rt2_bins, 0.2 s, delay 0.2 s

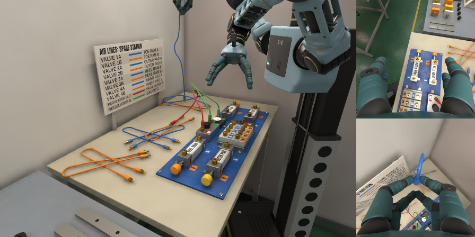R 494 -345 554, 19 -52 -83, -94 -35 0, 7, tips 18 -9 129, 19 14 131, -19 5 131, -19 -4 131. L 345 201 315, 22 60 -77, 94 -35 0, 112, tips 19 66 131, 19 -66 131, -19 -66 131, -19 66 131. Base. Camera 506 908 495, 1 -92 -40, -100 -1 -2

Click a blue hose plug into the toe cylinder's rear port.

0 134 141 122 118 124 133 255 128 128 128 128 128 128 128 128 128 128 128 128 128 128 128 128 128 128 0 128 128 128 128 128 128 128 128 128 128 128 128 128 128 128
